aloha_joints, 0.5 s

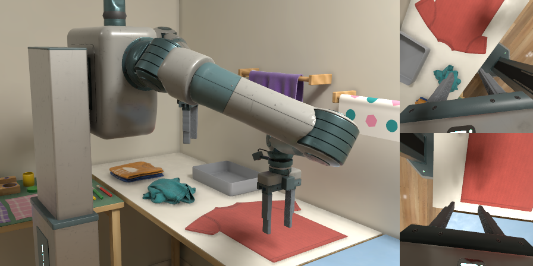R joints 53 63 -83 128 60 -80 -23, 408 -316 105, 0 0 -100, 100 0 0, 72. L joints 101 31 -107 141 87 -76 60, 380 115 292, 0 0 -100, -75 -66 0, 77. Torso joints 818. Base. Camera -459 -1207 631, 54 82 -20, 83 -55 1
[1.760, 0.549, -1.864, 2.455, 1.522, -1.324, 1.040, 0.60, 0.920, 1.100, -1.454, 2.240, 1.046, -1.392, -0.398, 0.56, 0.818, 0.000, 0.000, 0.000]

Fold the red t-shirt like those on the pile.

[1.544, 0.343, -1.987, 2.386, 1.232, -1.297, 0.917, 0.46, 0.894, 1.088, -1.466, 2.208, 1.019, -1.364, -0.408, 0.41, 0.819, 0.000, 0.000, 0.000]
